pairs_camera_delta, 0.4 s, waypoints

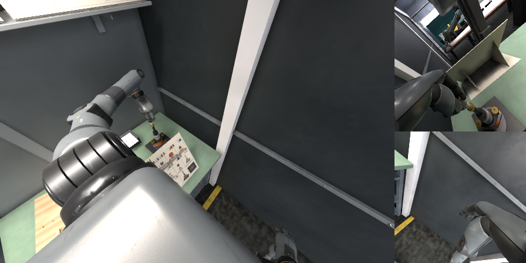R 305 459 543, -1 62 79, 64 -60 47, 96, tips 17 -13 122, 29 106 123, 6 107 125, -18 107 121. L -286 -73 785, 3 64 77, -73 -51 46, 0, tips 17 -38 123, 24 -54 125, 6 -56 124, -14 -43 56. Base. Head 40 52. Camera 1654, 0 -62 -78

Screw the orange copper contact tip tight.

R: position x=+0 y=+0 z=+0 rotation rx=+0.1 ry=+0.0 rz=+0.0 thumb thumb_x=+0 thumb_y=+0 thumb_z=+0 index index_x=+0 index_y=+0 index_z=+0 middle middle_x=+0 middle_y=+0 middle_z=+0 ring ring_x=+0 ring_y=+0 ring_z=+0 | L: position x=-1 y=-2 z=-1 rotation rx=-0.2 ry=+6.4 rz=+8.3 grip=-1 thumb thumb_x=-1 thumb_y=-7 thumb_z=-2 index index_x=+0 index_y=+5 index_z=-2 middle middle_x=+0 middle_y=+3 middle_z=-2 ring ring_x=+0 ring_y=+0 ring_z=+0 | base forward=+0 left=+0 turn_left=+0.0
